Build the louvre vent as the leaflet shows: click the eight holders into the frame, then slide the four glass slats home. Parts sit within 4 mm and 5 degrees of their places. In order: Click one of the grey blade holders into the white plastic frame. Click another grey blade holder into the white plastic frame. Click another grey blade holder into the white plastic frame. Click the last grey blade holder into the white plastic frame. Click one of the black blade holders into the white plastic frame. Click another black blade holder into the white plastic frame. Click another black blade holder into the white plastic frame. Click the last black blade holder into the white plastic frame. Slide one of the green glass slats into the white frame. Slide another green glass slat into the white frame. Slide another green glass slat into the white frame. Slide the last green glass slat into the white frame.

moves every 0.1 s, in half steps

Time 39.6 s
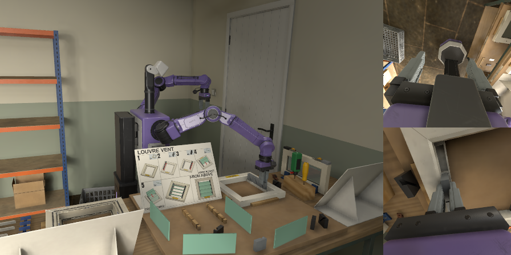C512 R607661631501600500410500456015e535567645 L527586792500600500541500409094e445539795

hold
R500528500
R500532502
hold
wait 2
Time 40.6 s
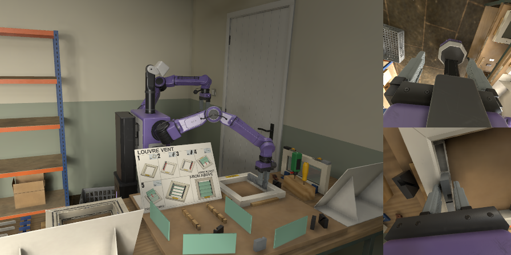C512 R607662631499600500410499456029e535567645 L528587792500600500541500409094e444540795

R500492500500500500500
R498488500
R497468495
R497446485498502500500e483470505
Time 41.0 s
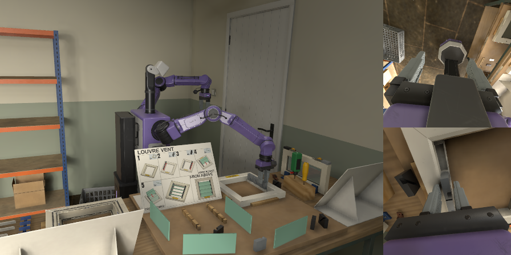C512 R607659631499600500410499456029e535566645 L528586792500600500541500409094e445539795

R484434453492508497500
R469434413487516496520
R454448380483520495500
R447462361481524495500
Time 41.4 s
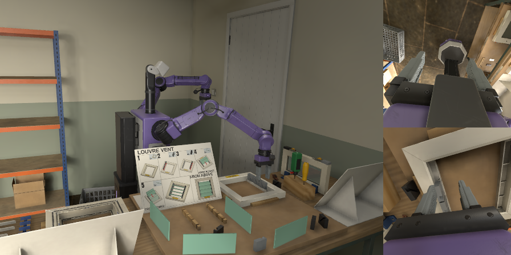C512 R603650618501600494407499463049e530559644 L528586792500600500541500409094e445540795

R445476352479524494500
R445486350479526492500
R445488350479526492500
R443490350477526490500e485486479
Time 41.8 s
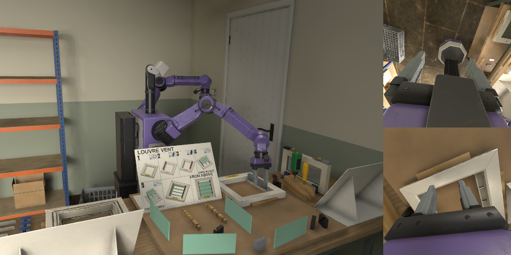C512 R594647596504598483403499476049e526554639 L528587792500600500541500409094e445540795

R443488350477526490500e490492478
R443488350478526488500e492496476
R443488350480526488500e493498470
R443490350480524488500
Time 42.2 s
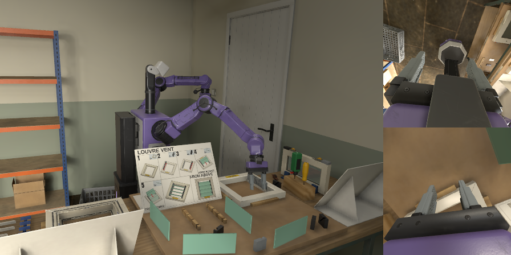C512 R585645573506596472401503489049e524553635 L528586792500600500541500409094e445540795

R444490348478524486500
R444488348478524486500
R445488350478524484500
R445486350478524484500
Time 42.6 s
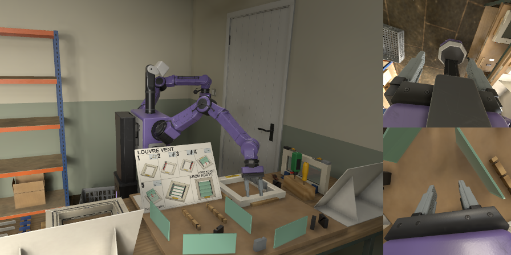C512 R577644550509591461401510501049e523554628 L528586792500600500541500409094e445539795

R443488350478524484500
R443488350478522484500
R445488350481522482500
R445488350481522482500
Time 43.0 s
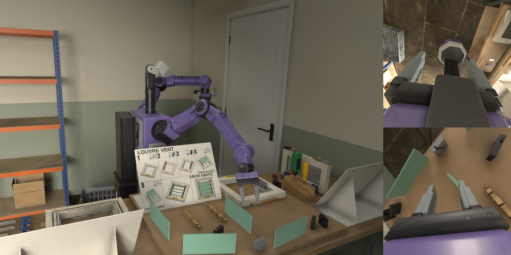C512 R568642527511586450403519512049e521557619 L528587792500600500541500409094e445539795

R445488350481522480500
R443488350479522480500
R445488350479520478500
R447488353479520478500
